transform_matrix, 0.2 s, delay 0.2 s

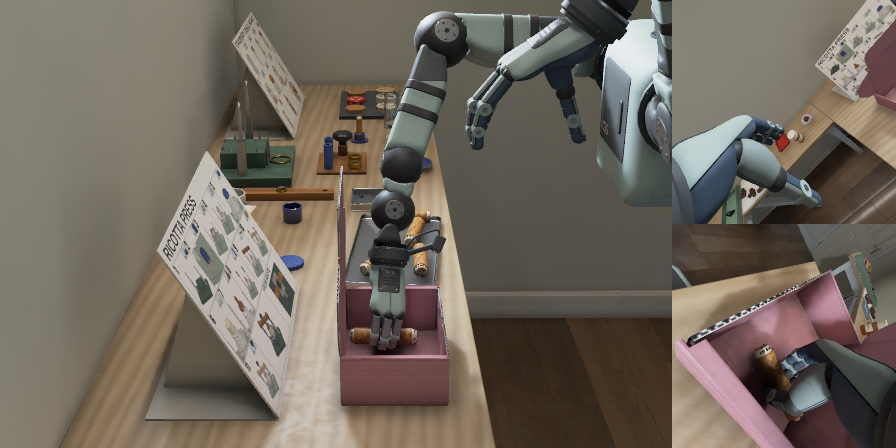R 463 16 871, 14 -20 -97, -2 98 -21, 24, tips 12 21 104, 17 58 105, 3 57 105, -10 55 103. L 335 467 1348, 0 0 -100, -100 0 0, 81, tips 13 10 103, 18 -89 104, 3 -89 105, -11 -90 102. Base. Camera 491 1387 1638, 3 -92 -39, -100 -3 -2
right matrix: -0.990 -0.021 0.141 0.463 -0.049 0.978 -0.202 0.016 -0.134 -0.207 -0.969 0.871; gripper: 0.024; thumb: 0.012 0.021 0.104; index: 0.017 0.058 0.105; middle: 0.003 0.057 0.105; ring: -0.010 0.055 0.103
left matrix: 0.000 -1.000 -0.002 0.335 -1.000 0.000 -0.002 0.467 0.002 0.002 -1.000 1.348; gripper: 0.081; thumb: 0.013 0.010 0.103; index: 0.018 -0.089 0.104; middle: 0.003 -0.089 0.105; ring: -0.011 -0.090 0.102
base: 0.000 0.000 0.000

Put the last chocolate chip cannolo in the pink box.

right matrix: -0.990 -0.021 0.141 0.463 -0.049 0.978 -0.202 0.016 -0.134 -0.207 -0.969 0.879; gripper: 0.029; thumb: 0.012 0.018 0.104; index: 0.017 0.060 0.105; middle: 0.003 0.059 0.105; ring: -0.010 0.061 0.102
left matrix: 0.000 -1.000 -0.002 0.335 -1.000 0.000 -0.001 0.467 0.001 0.002 -1.000 1.348
